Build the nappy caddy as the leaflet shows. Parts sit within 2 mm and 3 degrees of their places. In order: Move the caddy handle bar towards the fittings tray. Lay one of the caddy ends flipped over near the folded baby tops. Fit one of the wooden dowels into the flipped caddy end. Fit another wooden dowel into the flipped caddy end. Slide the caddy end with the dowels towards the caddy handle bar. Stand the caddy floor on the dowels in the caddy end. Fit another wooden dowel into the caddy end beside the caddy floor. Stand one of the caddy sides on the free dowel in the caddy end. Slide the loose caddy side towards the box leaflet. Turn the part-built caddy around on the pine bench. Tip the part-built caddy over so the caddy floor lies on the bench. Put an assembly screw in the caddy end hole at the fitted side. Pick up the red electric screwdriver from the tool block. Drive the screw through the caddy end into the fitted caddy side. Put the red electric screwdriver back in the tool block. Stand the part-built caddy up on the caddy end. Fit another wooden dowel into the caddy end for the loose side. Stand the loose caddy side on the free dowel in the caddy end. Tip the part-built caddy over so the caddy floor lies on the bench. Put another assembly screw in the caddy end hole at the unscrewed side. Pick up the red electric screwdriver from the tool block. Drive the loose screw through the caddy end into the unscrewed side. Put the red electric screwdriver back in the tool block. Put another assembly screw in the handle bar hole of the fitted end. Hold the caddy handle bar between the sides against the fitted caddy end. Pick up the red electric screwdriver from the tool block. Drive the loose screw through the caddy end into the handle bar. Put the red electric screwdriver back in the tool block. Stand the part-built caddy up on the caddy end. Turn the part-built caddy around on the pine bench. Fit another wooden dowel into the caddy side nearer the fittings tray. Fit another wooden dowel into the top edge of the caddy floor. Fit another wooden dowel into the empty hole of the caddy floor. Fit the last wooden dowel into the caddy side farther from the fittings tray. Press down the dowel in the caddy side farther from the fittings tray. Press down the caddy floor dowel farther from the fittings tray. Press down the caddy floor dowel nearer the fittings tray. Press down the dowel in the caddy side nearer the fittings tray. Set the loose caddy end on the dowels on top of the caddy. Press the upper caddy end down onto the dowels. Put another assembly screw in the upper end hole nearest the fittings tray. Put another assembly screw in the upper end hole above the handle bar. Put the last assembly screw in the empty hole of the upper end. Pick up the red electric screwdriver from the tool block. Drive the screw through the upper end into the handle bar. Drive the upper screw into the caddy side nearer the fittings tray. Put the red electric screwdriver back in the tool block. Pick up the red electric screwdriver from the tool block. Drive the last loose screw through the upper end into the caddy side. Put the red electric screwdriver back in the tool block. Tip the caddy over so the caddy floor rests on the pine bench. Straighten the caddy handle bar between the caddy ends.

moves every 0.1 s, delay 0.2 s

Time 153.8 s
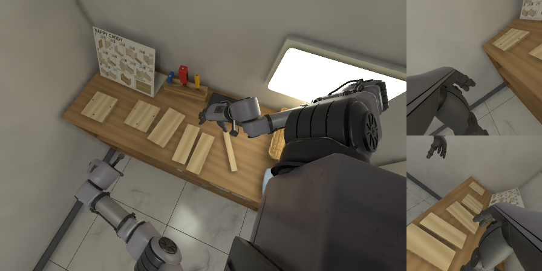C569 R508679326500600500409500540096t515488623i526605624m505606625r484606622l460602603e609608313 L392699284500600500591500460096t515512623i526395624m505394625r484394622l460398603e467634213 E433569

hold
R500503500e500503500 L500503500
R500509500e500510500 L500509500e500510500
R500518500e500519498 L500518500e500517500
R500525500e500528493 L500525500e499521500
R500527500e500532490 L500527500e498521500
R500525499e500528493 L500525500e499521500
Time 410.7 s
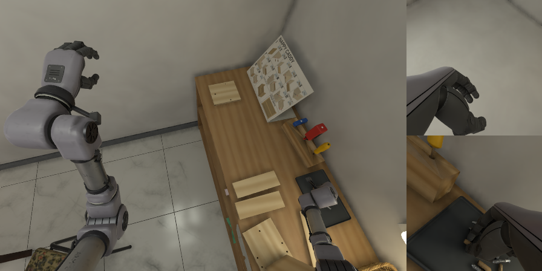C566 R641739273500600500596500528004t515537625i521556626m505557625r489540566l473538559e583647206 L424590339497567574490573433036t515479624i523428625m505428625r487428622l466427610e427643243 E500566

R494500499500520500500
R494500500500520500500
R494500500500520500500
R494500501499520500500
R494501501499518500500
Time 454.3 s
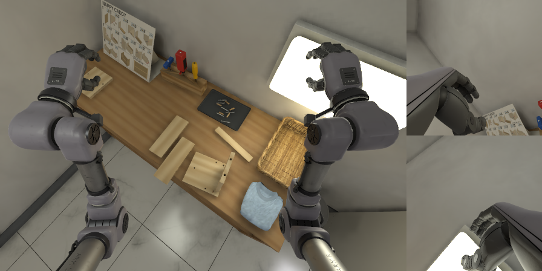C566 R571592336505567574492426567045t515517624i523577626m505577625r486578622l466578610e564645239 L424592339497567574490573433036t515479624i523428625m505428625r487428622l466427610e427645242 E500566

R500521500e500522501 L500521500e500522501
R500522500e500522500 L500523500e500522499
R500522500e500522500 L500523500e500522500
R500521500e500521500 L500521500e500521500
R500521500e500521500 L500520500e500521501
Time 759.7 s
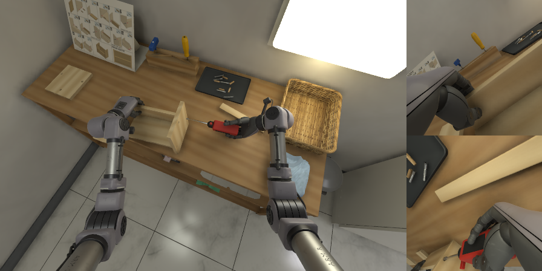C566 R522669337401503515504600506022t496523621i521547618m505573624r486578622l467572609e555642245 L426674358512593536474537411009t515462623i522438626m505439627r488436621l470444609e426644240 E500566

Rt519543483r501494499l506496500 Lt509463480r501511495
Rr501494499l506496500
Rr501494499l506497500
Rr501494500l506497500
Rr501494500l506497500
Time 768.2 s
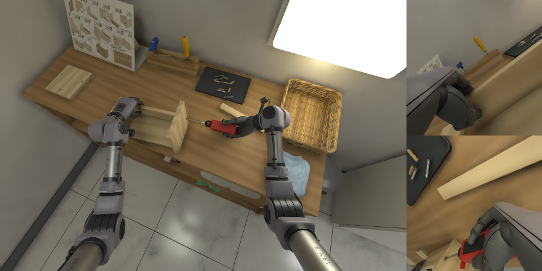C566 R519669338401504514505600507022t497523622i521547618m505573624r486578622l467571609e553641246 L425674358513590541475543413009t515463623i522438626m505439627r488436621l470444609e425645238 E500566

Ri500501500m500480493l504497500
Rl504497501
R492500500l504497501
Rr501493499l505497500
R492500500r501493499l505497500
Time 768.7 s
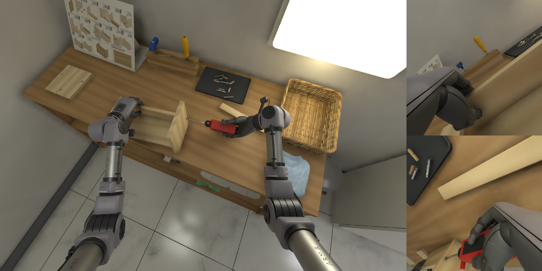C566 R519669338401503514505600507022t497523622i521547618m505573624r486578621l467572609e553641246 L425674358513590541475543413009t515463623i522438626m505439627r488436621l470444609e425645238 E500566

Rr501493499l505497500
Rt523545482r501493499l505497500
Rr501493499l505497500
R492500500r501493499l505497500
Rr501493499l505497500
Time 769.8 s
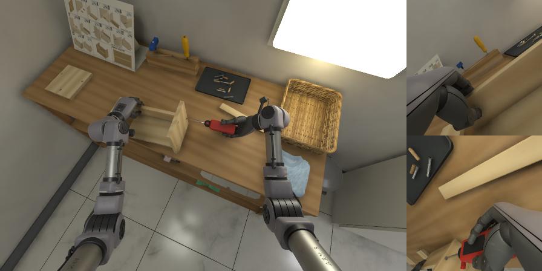C566 R518669338401504514505600508022t496523622i521547618m505572624r486579621l467572609e553641246 L425674358513590541475543413009t515463623i522438626m505439627r488436621l470444609e425645238 E500566

R492500500t525546481i500499500l505497500
Rl505497500
Rl505497500
Rl505497500
Rl505497500
Rl505497500
Rl505497500
Rl504497500
Rl504497500
R493500500497501501500l504497500 L505500500502500499500
R494499500502501500500l504497500 L505500500499500500500
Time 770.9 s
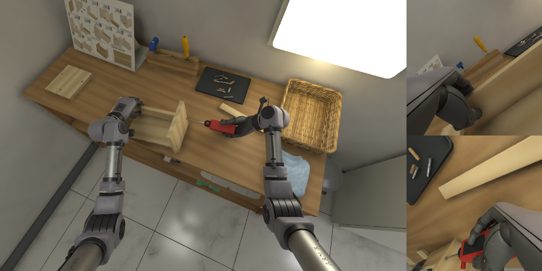C566 R518669338401504514505600508022t497523622i521546618m505573624r486579621l467571609e553641246 L425674358513590541475543413009t515463623i522438626m505439627r488436621l470444609e425645238 E500566

R496498499507500498500t525546481m500480494l504497500 L505499501497500501500
R498497498509500497500l504498500 L505499501495500501500
R500498498508501498500t522545481m500479493l504498500 L505499500495500501500
R502499498t519543481r501493499l505498500 L505499500494500501500
R505500497m500476491r501493499l505498500 L505500500494500501500t509462479m500521487r501510495
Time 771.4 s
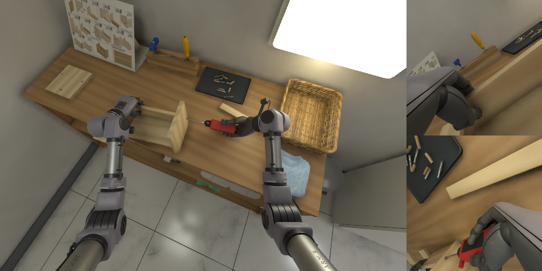C566 R519668338401505515509597524021t503525623i521547618m505576625r486579622l467570609e552644241 L425674358511594533474535410009t515463623i522439625m505439626r488437621l470444609e426644241 E500566

R510500497497500500500t516542482i500499499r501493499l505498500 L504500501494500501500
R515500496t515541482r502493499l505499500 L503500501493499501500
R520501495t514541482r502493499l505499500 L501499501493499502500
R523501494t513541482r502492499l505499500 L499499501494499503500t507461478i498524489r500507497
R522501495t512544480i499492497m500469490r502492499l505499500
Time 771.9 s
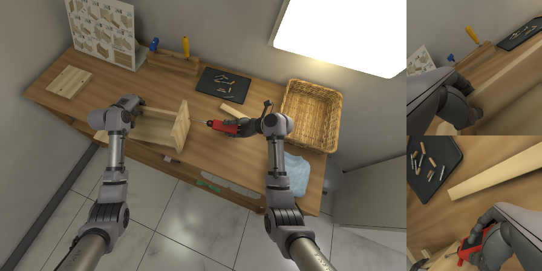C566 R522668336401504516508596525021t505526623i521548619m505577625r486579622l468568609e555645239 L428674357509597520472522406009t518464623i522440625m505441625r488439619l470444609e429642246 E500566

R512498498t510543480i499490496r502493499l506500500
Rt509543480r502493499l506500500
Rr502493499l506499500
Rt509543480i499492496r502492499l506499500
Rt509543480i500494496r502492499l506499500
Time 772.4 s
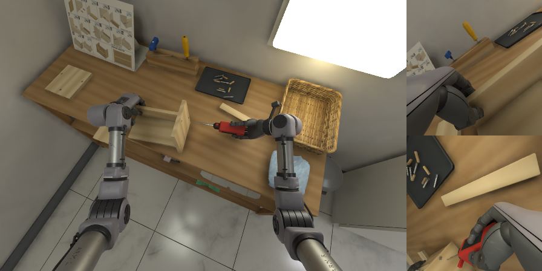C566 R528668335401505515509597523020t505527623i521547619m505577626r486578622l468567609e560645239 L426674357507598518472519406009t518464624i522440625m505441625r488440619l470444609e429641248 E500566

Rt508543480m500468488r502492499l506499500 Lt505460478r500505498
Ri500495497r502492499l506499500
R500499501t507543480i500496498r502492499l507499500
Ri500497499r502492499l507498500
Rt507542481r502491499l507498500
Rt507542481r502491498l507498499 Lt504460477
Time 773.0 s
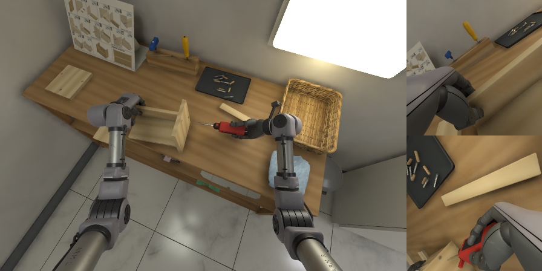C566 R528668335401505515509597523019t503527623i520545618m505577626r486579622l468568609e560645239 L426674357507598518472519406009t517464624i522440625m505441625r488440619l470444609e429641248 E500566

Ri500499499r503491498l507498499
Ri500499500r503491498l507499500 Lt503466484i498519492m500515492r500504499
R502496500r503491498l506500500 Lt501486495i499508497m500506497r500501500
R503492500m500467487r503491499l506500500 Lt501500500i500499500m500499500r500499500
R505489499r503491499l507499499 Lt500501500l500499500
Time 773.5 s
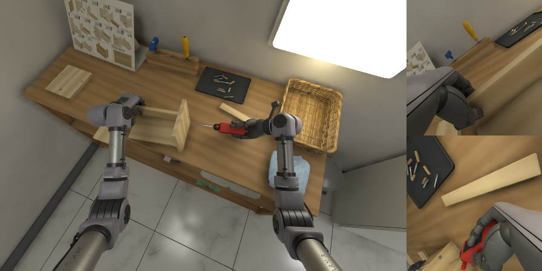C566 R528668335401505515509597523017t500528622i520543617m505578627r486581622l468567610e560645239 L426673357507598518473519406009t517465624i522440625m505441625r488440619l470444609e429641248 E500566

R506488499r503491499l507499500 Li500499500r500499500l500498500
R506488499r503491499l507499500 Lt500500499m500499500r500499500
R505489499r503491499l506499500 Lt500502500i500498500m500498500r500497500l499497500
R503491500r503491499l507498499 Lt500507500i501494500m500493500r499493501l499493500
R503493500r503491499l507498499 Lt499511500i501490500m500491500r499488502l497488500
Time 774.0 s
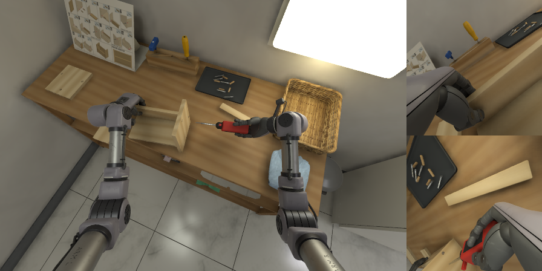C566 R531662334401505515509597523017t500528622i520542617m505578627r486581622l468567610e563644238 L426673357507598518473519406015t517467624i522438625m505438625r488438619l470442609e429641248 E500566

R502496500r503490499l507499499 Lt498511500i501490500m500491500r499487502
Rr503490499l506499500 Lt498506500i501495500r499491501l498491500
R500499500r503490499l506500500 Lr500497500l499495500
Rr503490498l506500500
Rr503490498l506499500 L500499501r500502500
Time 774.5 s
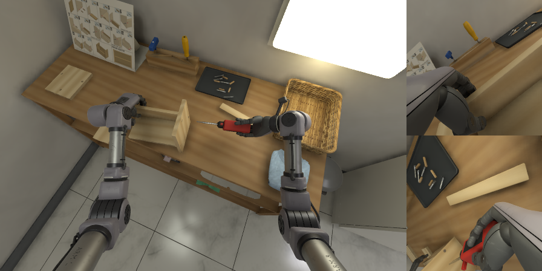C566 R532661334401505515509597523017t500528622i520542617m505578627r486581622l468567609e564644238 L426673357507598518473519406036t515479624i523427625m505428625r487424621l467428609e429641248 E500566

Rr503490498l506499500 L500491501r500502500l500499500
Rr503491499l506499500 L500480500r500503500
Rr503491499l506498499 L500472500
Rr503491499l506498499 L500470500
Rr503490499l506498499 L500475501
Rr503490499l506500500 L499481500
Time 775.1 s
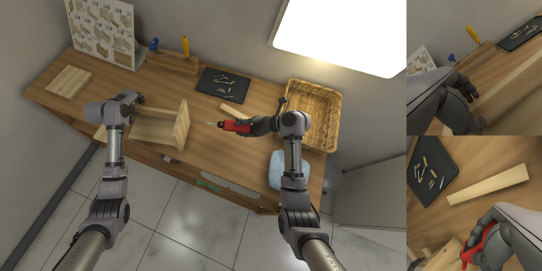C566 R532661334401505515509597523017t500528622i520542617m505578627r486581622l468567609e564644238 L427665357507598518473520406036t515479624i523428625m505428625r487427621l466427609e428640249 E500566

Rr503490499l506500500 L500489500
Rr503490499l506500500
Rr503490499l506499500
Rt511540483r503490498l506499500
R500498500r503490498l506499500
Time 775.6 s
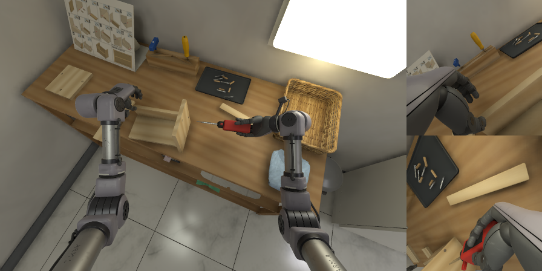C566 R532661334401505515509597523017t499528622i520542617m505578627r486582622l468568610e564644238 L427658357507598518473519406036t515479624i523428625m505428625r487427621l466427609e428639250 E500566

R500485497r503490498l506498500 L500497500
R501469492r503490499l506498499 L500493500
R501452488r503490499l506498499 L500489501
R500443485r503490499l506498499 L500488501
R500437483r504490499l506499500 L500487500
R500437481r504490499l506500500 L500488500
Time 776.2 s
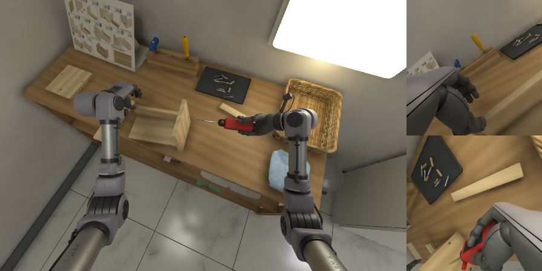C566 R532647330401506516509597523017t500528622i520542617m505578627r486581622l468567609e567644237 L427655357507598518473519406036t515479624i523428625m505428625r487427621l466427609e428638251 E500566

R500442479r504490499l506500500 L500489500
R500449478r504490498l506499500 L500490501
R500462480r504490498l506499500 L500492500
R500473484r504490498l506499500 L500494500
R500486490r504490499l506498499
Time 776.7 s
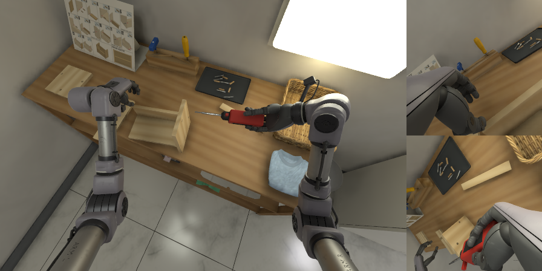C566 R532618320401506516510597523017t499528622i520542617m505578627r486581622l468567610e576641239 L427650357507598518473519406036t515479624i523428625m505428625r487427621l466427609e427637253 E500566

Rr504490499l506498499 L499498500
R500499500r504490499l506498499
Rr504490499l506499500
Rr504490498l506500500
Rr504490498l506500500 B502499505
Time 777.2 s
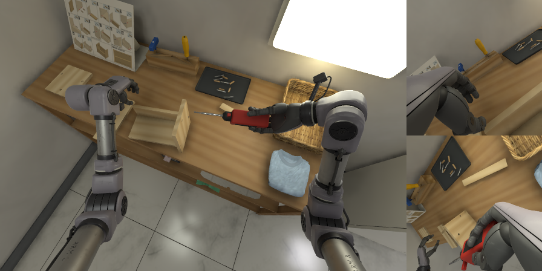C566 R532613316401505515509597523017t500528622i520542617m505578627r486581622l468567609e579640239 L426648357507598518473519406036t515479624i523428625m505428625r487427621l466427609e427637253 E500566

Rr504490498l506499500 B505498514
Rr504490499l506499500 L500500501 B510496526
Rr504490499l506499500 B515495537
Rr504490499l506498499 B519494547
Rr504490499l506498499 B522493556
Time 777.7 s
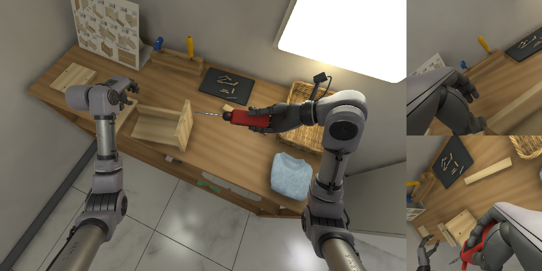C566 R532613316401505515509597523017t499528622i520542617m505578627r486581622l468567610e579640242 L426649357507598518473519406036t515479624i523428625m505428625r487427621l466427609e427637253 E500566

Rr504490499l506498499 B525492565
Rr504490498l505499500 B528491573
Rr504490498l505500500 B530490577
Rr504490498l505500500 B532490583
Rr504490499l505499500 B533490583
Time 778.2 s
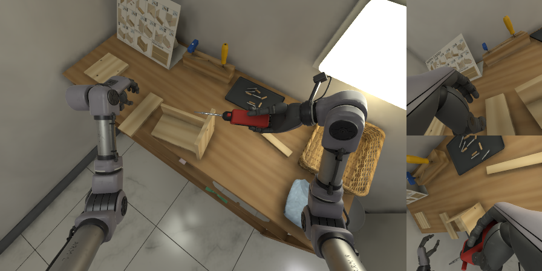C566 R532613316401505515509597523017t499528622i520542617m505578627r486581622l468567609e578640243 L426649357507598518473520406036t515479624i523428625m505428625r487427621l466427609e426637253 E500566

Rr504490499l505499500 B534490585
Rr504490499l505499500 B533490584
Rr504490499l505498500 B532490582
Rr504490498l505498499 L500500500 B530490576
Rr504490498l506498499 B528491571
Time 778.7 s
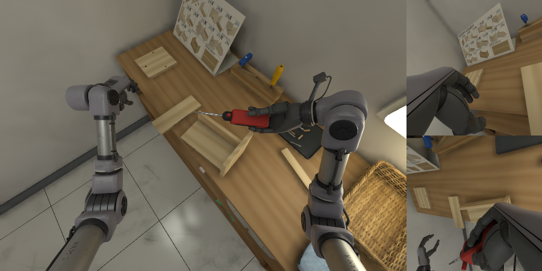C566 R532613317401505515509597523017t499528622i520542617m505578627r486582622l468567610e578640243 L426648357507598518473520406036t515479624i523428625m505428625r487427621l466427609e426637253 E500566

Rr504490498l505498499 B525492563
Rr504490499l505499500 B521493555
Rr504490499l505500500 B517494546
Rr504490499l505500500 B514495537
Rr504490499l505499500 B510497525
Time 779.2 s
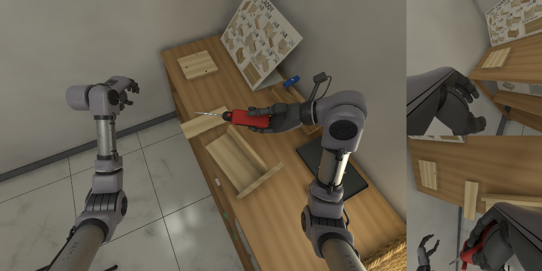C566 R532613317401505515509597523017t499528622i520542617m505578627r486581622l468567609e579640241 L426648357507598518473520406036t515479624i523428625m505428625r487427621l466427609e427637253 E500566

Rr504490499l505499500 B505498512
Rr504490498l505499500
Rr504490498l505498500
Rr504490498l505498499
Rr504490499l505498499
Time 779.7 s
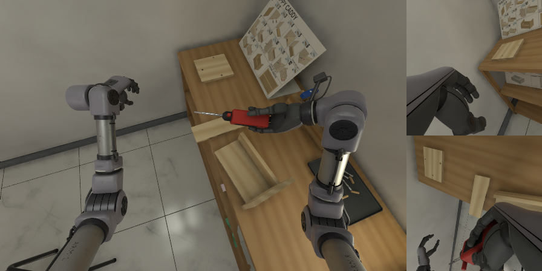C566 R532613316401505515509597523017t499528622i520542617m505578627r486581622l468567610e579640239 L426649357507598518473519406036t515479624i523428625m505428625r487427621l466427609e427637253 E500566

Rr504490499l505498499
Rr504490499l505499500
Rr504490499l505500500
Rr504490498l505500500
Rr504490498l505499500
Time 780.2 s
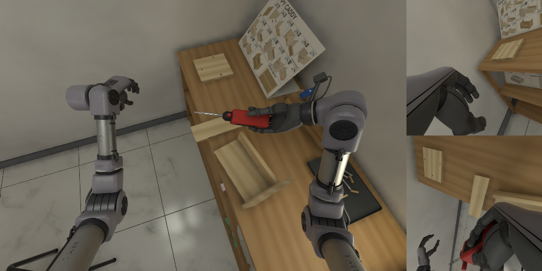C566 R532613316401505515509597523017t499528622i520542617m505578627r486582622l468567609e579640239 L426649357507598518473519406036t515479624i523428625m505428625r487427621l466427609e427637253 E500566

Rr504490498l505499500
R503501502500501499500r504490499l505499500 L500499500
R513505511502503495500r504490499l505498500 L500493499501500500500
R525509521504505490500r504490499l505498500 L500487497503499500500
R536513529505507486500r504490499l505498499 L500480495505498500500
R544515532505508483500r504490498l505497499 L500474493506498500500
R549515533504508480500r504490498l505497499 L499469492507498500500
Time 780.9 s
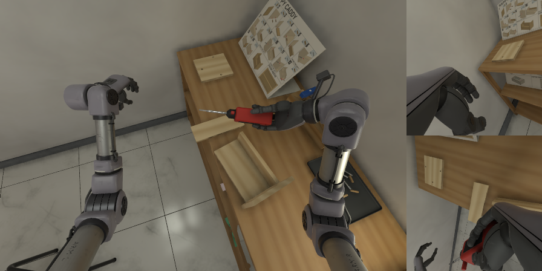C566 R539616322403514520519595526017t500528622i520542617m505578627r486581622l468567610e580638241 L426645357507598521474522406036t515479624i523428625m505428625r487427621l466427609e427638252 E500566

R550514531503508479500r504490498l504499500 L499468492507498500500
R553512529502508478500m500467486r504490499l504499500 L499467491508498500500
R555511526501508478500r504490499l504499500 L499466491508497500500
R555509522500507477500r504490499l504499500 L499468491508497500500
R557508520498507476500r504490499l504498500 L500467490509497500500
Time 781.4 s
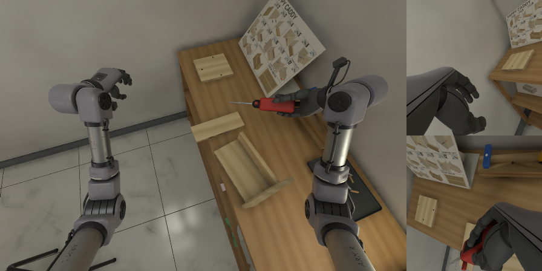C566 R565625338417545533554580526017t499528622i520542617m505578627r486581622l468567610e581632249 L426629353506594534477534409036t515479624i523428625m505428625r487427621l466427609e425639250 E500566

R556504517496506474500r504490498l504498500 L499468490509498500500
R556501515494505473500r504490498l504497499 L499467489510497500500
R552498512492503473500r504490498l505497499 L499468489510497500500
R546495510491501473500r504490499l504498499 L500470488511497500500
R541490508489500473500r504490499l504499500 L499470487511497500500
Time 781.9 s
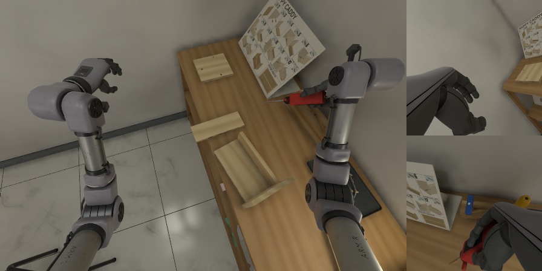C566 R595629346447577535584551516017t499528622i520542617m505578627r486581622l468566610e579624260 L425612348503587549482549415036t515479624i523428625m505428625r487427621l466427609e425640248 E500566

R535486507487498473500r504490499l504499500 L499471487511496500500
R527482507486496474500r504490498l504499500 L499474489511496500500
R521479508485494474500r504490498l504499500 L500478489511497500500
R514483508486494477500r504490498l504498500 L499482490509497501500
R507492508489494482500r504490499l504498500 L499486492508498500500
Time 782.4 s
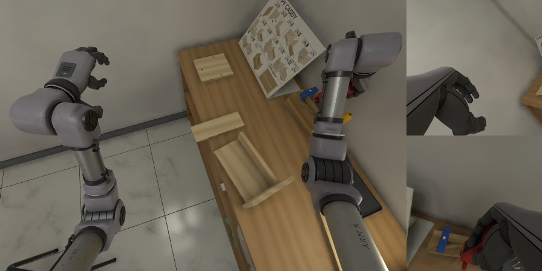C566 R615624349486598514598512513017t499528622i520542617m505578627r486581622l468567610e572612272 L424597342500576565487565425036t515479624i523428625m505428625r487427621l466427609e426642246 E500566

R503505505493496489500r504490499l504498499 L500489493507498500500
R501514502r504490499l504497499 L500493494505499500500
R501513500r504490498l504498499 L500496497
Rr504490498l503499500
Rr504490498l503500500
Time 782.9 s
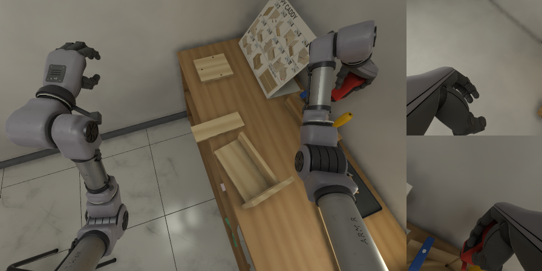C566 R619625350507600500598493519017t500528622i520542617m505578627r486581622l468566609e568610274 L424590338498567574490573433036t515479624i523428625m505428625r487427621l466427609e427643243 E500566

Rr504490498l503499500
Rr504490499l503499500
Rr504490499l503499500
Rr504490499l503498500
Rr504490498l504498500
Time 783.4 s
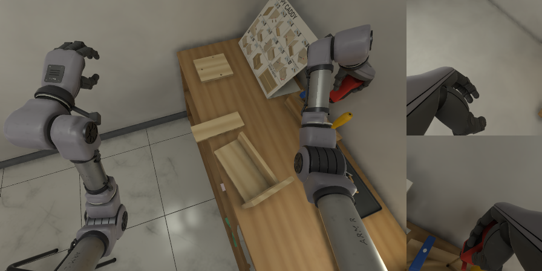C566 R619625351507600500598493519017t500528622i520542617m505578627r486581622l468567610e568610274 L424590339498567574489573433036t515479624i523428625m505428625r487427621l466427609e427643243 E500566

R500499499r504489498l503498499
Rr504490498l504497499
Rr504490498l503498499
Rr504490498l503499500
R501500501r504490498l503500500
R501502501500500499500r504490498l503500500
R500504501r504490499l503499500
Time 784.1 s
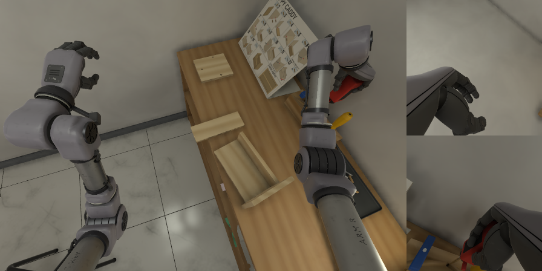C566 R619626350507600500598493519017t500528622i520542617m505578627r486581622l468566610e568610274 L424590339498567574489573433036t515479624i523428625m505428625r487427621l466427609e427643243 E500566

R499505500r504490499l503499500
R500506500r504490499l503499500
R500504500r504490498l503498500
R500502501r504490498l503498500
R500502501r504490498l503498500
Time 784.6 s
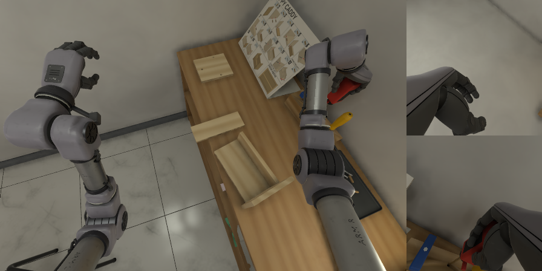C566 R619628350507600500598493519017t500528622i520542617m505578627r486581622l468567610e568612273 L424590339498567574489573433036t515479624i523428625m505428625r487427621l466427609e427643243 E500566

R500504500r504490498l503497499
R500505500r504490498l503497499
R500505500r504490498l503498499
R500504501r504490499l502499500
Rr504490499l502499500
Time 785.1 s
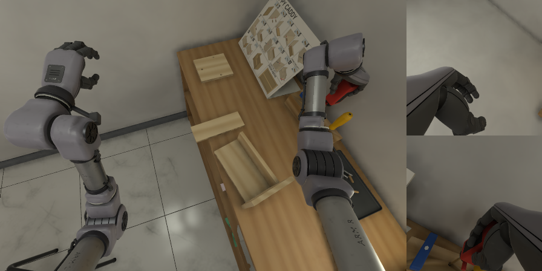C566 R619631350507600500598493519017t500528622i520542617m505578627r486581622l468566609e568613272 L424590339498567574489573433036t515479624i523428625m505428625r487427621l466427609e427643243 E500566

Rr504490499l502499500
Rr504490498l502498500
Rr504489498l502498500
R501503500r504489498l502498500
R501512500499499500500r504490498l502498500
R500521499r504490498l502498499
R500525499r504490498l502497499
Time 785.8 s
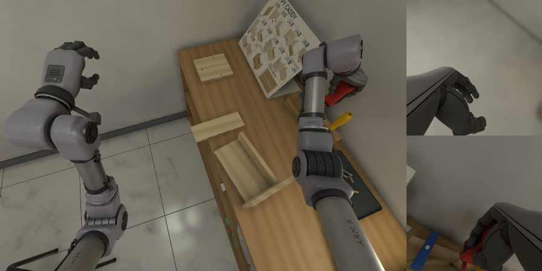C566 R619633351507600500598493519017t500528622i520542617m505578627r486581622l468566610e568614272 L424590339498567574489573433036t515479624i523428625m505428625r487427621l466427609e427643243 E500566

R500523500r504490498l502498499
R500520500r504490498l502499500
R500513500r504490498l502500500
Rr504490499l502500500
Rr504490499l502499500
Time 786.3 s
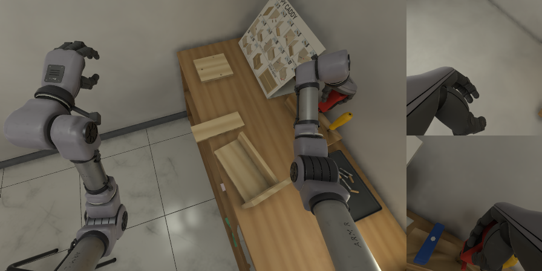C566 R619644350507600499598493520017t500528622i520542617m505578627r486581622l468566610e568618269 L424590339498567574489573433036t515479624i523428625m505428625r487427621l466427609e427643243 E500566

Rr504490499l502499500
Rr504490498l502498500
R501501500t506524493m500481495r502494499l501499500
Rt500502500m500498500r500499500l500500499
Rt500499500i500501500m500501500r500501500l500501500
Rr500501500
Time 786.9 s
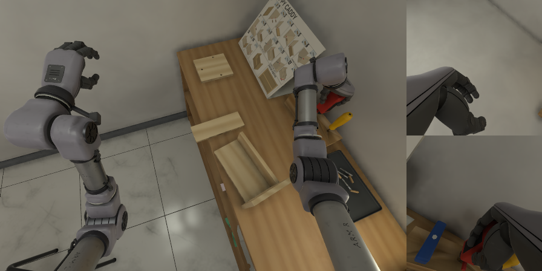C566 R619645350507600500598493520018t500527622i520542617m505578627r486581622l468566610e568618269 L424590339498567574489573433036t515479624i523428625m505428625r487427621l466427609e427643243 E500566

R499501500t500500499i500502500m500501499r500501500l500502500
Ri500502501m500501500r500501500l500502500
Rt500496499i500505501m500504499r500505500l499505500
R500500500t507491502i502519506m500506499r499509500l498508500
Rt511489503i502527507m500507499r499513499l498510500
Rt512490502i503529506m500508499r499511499l498511500
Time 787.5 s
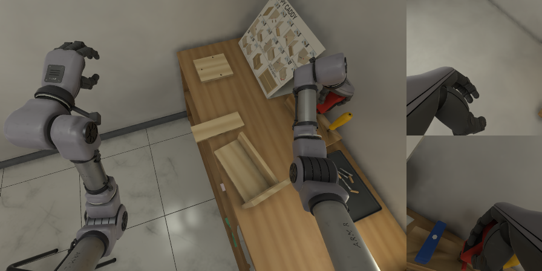C566 R619645350507600499598493520029t501522622i521549619m505583626r486587622l467572610e567617269 L424590339498567574489573433036t515479624i523428625m505428625r487427621l466427609e427643243 E500566

Rt508491501i502523503m500508499r499509499l498509500
Rt505490500i502518501m500509499r499508500l498510500
Rm500506500
Rm500502500r500502500
Ri500502500m500499500r500499500
